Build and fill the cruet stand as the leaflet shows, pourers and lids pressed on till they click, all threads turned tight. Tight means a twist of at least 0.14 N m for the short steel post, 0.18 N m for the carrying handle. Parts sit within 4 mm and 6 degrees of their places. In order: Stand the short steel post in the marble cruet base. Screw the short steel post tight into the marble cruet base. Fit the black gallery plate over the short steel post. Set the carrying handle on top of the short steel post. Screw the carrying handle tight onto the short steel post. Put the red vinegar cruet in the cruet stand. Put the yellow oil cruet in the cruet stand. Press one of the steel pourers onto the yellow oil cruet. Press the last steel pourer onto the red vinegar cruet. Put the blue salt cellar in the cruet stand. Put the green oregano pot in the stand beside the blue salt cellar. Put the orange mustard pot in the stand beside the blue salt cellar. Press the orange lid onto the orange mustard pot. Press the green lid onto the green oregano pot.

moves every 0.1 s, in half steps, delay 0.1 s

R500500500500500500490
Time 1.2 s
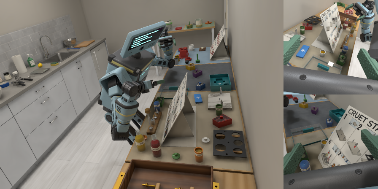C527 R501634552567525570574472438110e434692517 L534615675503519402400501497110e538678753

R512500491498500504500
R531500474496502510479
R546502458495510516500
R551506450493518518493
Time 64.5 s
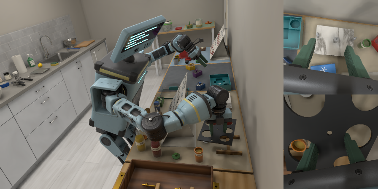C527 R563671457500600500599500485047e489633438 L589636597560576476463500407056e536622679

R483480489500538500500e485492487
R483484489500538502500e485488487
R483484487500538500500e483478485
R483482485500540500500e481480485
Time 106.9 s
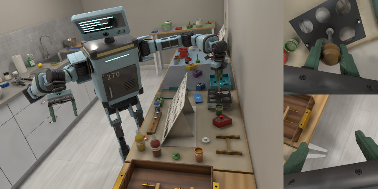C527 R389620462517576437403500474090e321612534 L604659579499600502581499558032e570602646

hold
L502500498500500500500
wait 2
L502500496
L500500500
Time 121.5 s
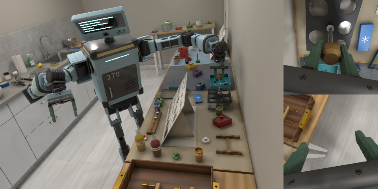C527 R389620462517576437403500474090e321612533 L605659579500600501416499554032e571601647

L500500492500582504500
L500500492500554504500
L500498492500540504500
L500498492500538504500
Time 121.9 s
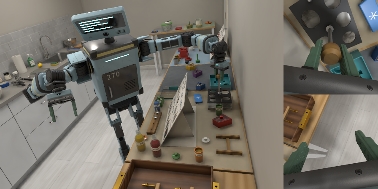C527 R389620462517576437403500474090e321612534 L605659579499600501450498586032e571602646

L500498494500538502500
L500500494500542502500
L500498494498566502500e500492494
L500498494498594504500
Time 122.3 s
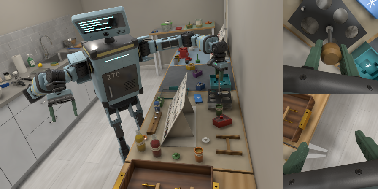C527 R389620462517576437403500474090e321612534 L605659579499600501484499599032e571602647

L500500494498610504500
L500500494498608504500
L500500494498582502500
L500500494498554502500
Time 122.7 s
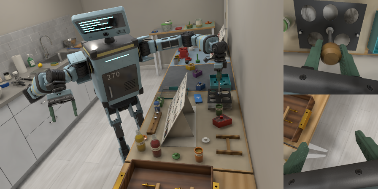C527 R389620462517576437403500474090e321612534 L605659579499600502554499584032e571602646

L500500494498540502500
L500500494498538502500
L500498494498536500500
L502498494498534500500
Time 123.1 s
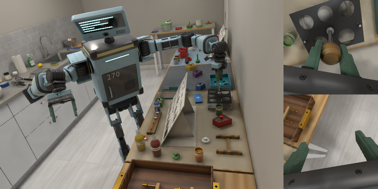C527 R389620462517576437403500474090e321612534 L605659579499600502575500566032e571602646

L502498494498522502500
hold
hold
L500500498500500500500
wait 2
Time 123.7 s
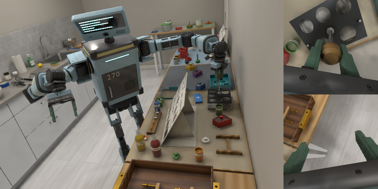C527 R389620462517576437403500474090e321612534 L605659579499600502582500558032e571603646

hold
L500500500500500500500
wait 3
L500500498500492500512
L500500496500456498500
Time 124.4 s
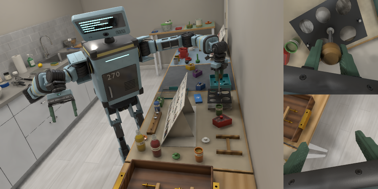C527 R389620462517576437403500474090e321612534 L605659579499600502581500559038e571603646

L500500496502416498500
L500500498502394496500
L500500498502390496500
L500500500502388496500
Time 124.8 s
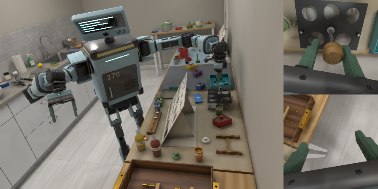C527 R389620462517576437403500474090e321612534 L605659578499600502523499597044e571603646

L502500500502388496500e498494502
L500500500502388496500
L500498500500388496500
L500500500500388498500
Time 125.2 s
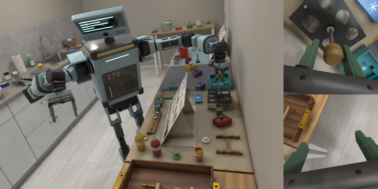C527 R389620462517576437403500474090e321612534 L605659578499600502444498583044e570602646

L500500500502388498500
L500500500502388496500e500494498
L500500500502388496500
L500500500502388496500
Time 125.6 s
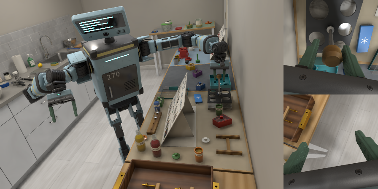C527 R389620462517576437403500474090e321612534 L605659578499600501401499515044e570602646

L500502500502388498500
L500500500502388496500
L500498500502388496500e500494500
L500500500502388496500
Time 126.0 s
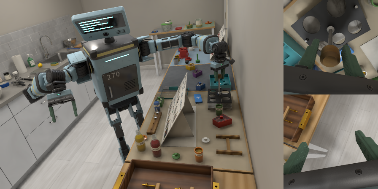C527 R389621462517576437403500474090e321612534 L605659579499600502422500437044e570602646

L500500500502388496500
L500500500502388496500
L500500500502388496500
L500500500502388498500e498494502
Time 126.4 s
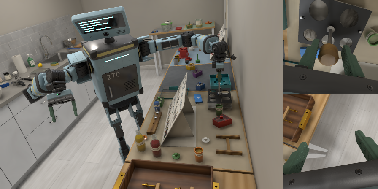C527 R389620462517576437403500474090e321612534 L605659578499600502494502400044e570602646

L500500500502388498500
L500498500502388496500
L500500500502388496500
L500500500502388496500
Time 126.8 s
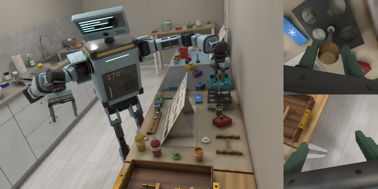C527 R389620462517576437403500474090e321612534 L605659578499600501569502428044e570601646

L500500500502388496500e500494498
L500500500502388496500
L500500500502394498500
L500500500500430498500
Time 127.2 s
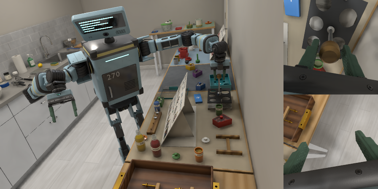C527 R389620462517576437403500474090e321612534 L605659578499600501600501501044e570600646

L500500500500472500500
hold
hold
L500500500500546500485
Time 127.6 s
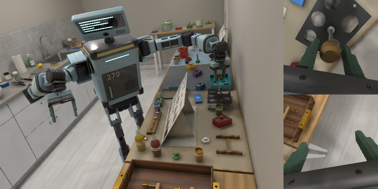C527 R389620462517576437403500474090e321612534 L605659578499600501599501513044e570600646

L500500500498592502500
L500502500498612504500
L502502502498612504500e500496500
L504502500498612504500
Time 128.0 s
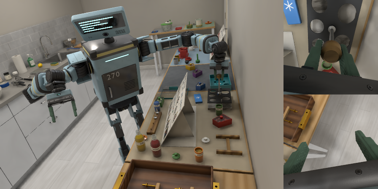C527 R388620462517576437403500474090e321612534 L604659578499600501582502443032e570601646

L506502500498606504500
L506502500498582502500
L506502498500554500500
L506502498500540500500
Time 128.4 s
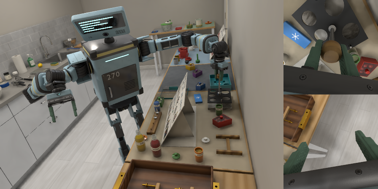C527 R388620462517576437403500474090e321612534 L604659579499600502534502406032e570601646

L506502496498538502500
L506502496498538502500
L506504496498542500500
L506504496498566500500
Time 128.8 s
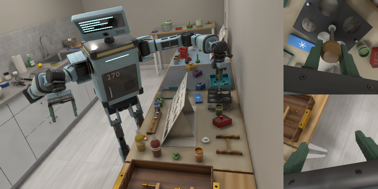C527 R389620462517576437403500474090e321612534 L604659579499600501506501400032e570601646

L506504496498590502500
L506504494498578502500e500496496
L506504492498554502500
L504504492498540500500
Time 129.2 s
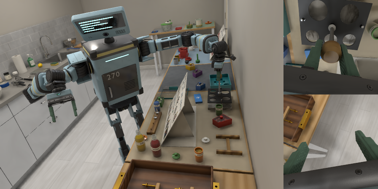C527 R389621462517576437403500474090e321613533 L604659579499600502454501411032e571601646

L504504492498538500500
L504502492498538500500
L504502490498542502500
L504502490498568502500
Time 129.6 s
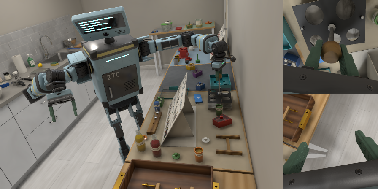C527 R389620462517576437403500474090e321613533 L604659580498600502430500428032e571602647

L504504490498590502500
L504502490498578502500
L502502490498554502500
L502502490498540502500
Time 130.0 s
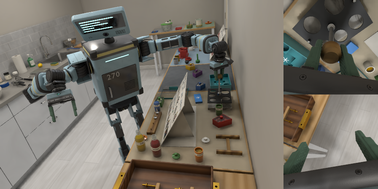C527 R389620462517576437403500474090e321613533 L605659580499600502404500474032e571602646

L502502490496538502500
L503502488496538502500
L503502488498542502500e498494494
L502502490498568502500e498494494
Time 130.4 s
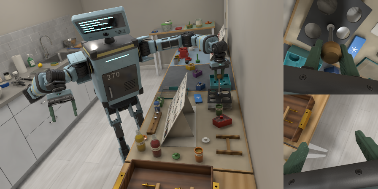C527 R389620462517576437403500474090e321613533 L605659580499600502400499503032e571602646

L500502490498596504500e498498496
L500502490496608506500e500500494
L500502490496612506500
L500502490498612504500
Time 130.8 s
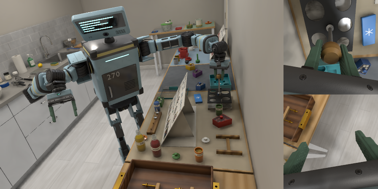C527 R389620462517576437403500474090e321612533 L605659580499600501429498570032e571602647

L500502492498612504500
L498502492498614504500
L498502492498614504500
L498502492498612504500
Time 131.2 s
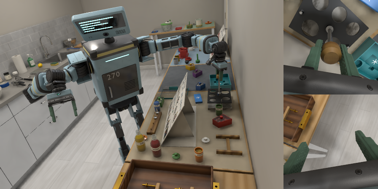C527 R389620462517576437403500474090e321612533 L605659579499600501504499600032e571603647

L498502494498612504500e500496492
L498502494498612504500
L498500494498606504500
L500500496498568502500
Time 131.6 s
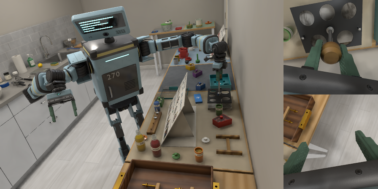C527 R389620462517576437403500474090e321612534 L605659579499600502575500566032e571603646

hold
hold
hold
L500500496500454500512
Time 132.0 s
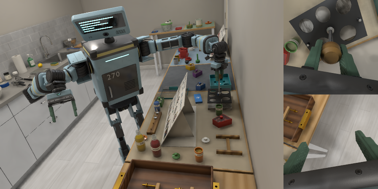C527 R389620462517576437403500474090e321612534 L605659579499600502582500558032e571603646

L500500496502408498500
L500502498502388496500
L500500500502388496500e500494502
L500500500500388496500
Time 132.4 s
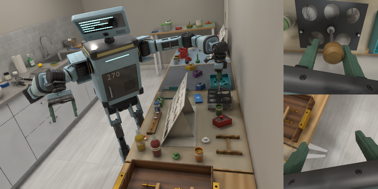C527 R389620462517576437403500474090e321612533 L605659578499600502522499598044e571603646

L500500500502388496500
L500500500502388498500
L500500500502388498500
L500500500502388496500
